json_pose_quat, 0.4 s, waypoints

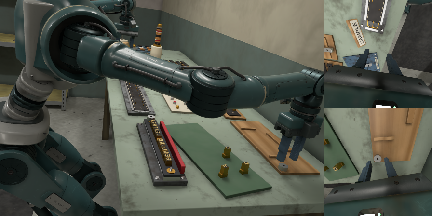R 565 -438 851, 0 -1 -100, 100 0 0, 36. L 329 398 936, -1 0 -100, -98 17 1, 50. Base. Camera -49 -905 1201, 40 84 -36, 92 -37 14
{"right": {"position": [0.565, -0.438, 0.851], "rotation": [0.001, 0.708, 0.706, -0.004], "gripper": 0.036}, "left": {"position": [0.329, 0.398, 0.936], "rotation": [0.002, 0.642, -0.766, -0.002], "gripper": 0.050}, "base": [0.000, 0.000, 0.000]}

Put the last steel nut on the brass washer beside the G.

{"right": {"position": [0.564, -0.441, 0.819]}}
